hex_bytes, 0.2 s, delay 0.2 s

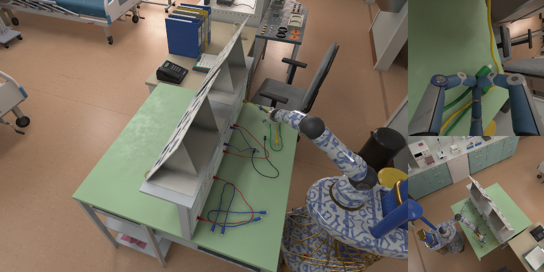R 417 1135 1148, 8 74 67, 90 -34 26, 4, tips 0 -8 133, 9 5 130, -9 7 133. Base. Camera 1185, 0 75 66, 100 0 0

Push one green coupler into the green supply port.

7A77D0861800800800FFF800800800800800800800800800800800800
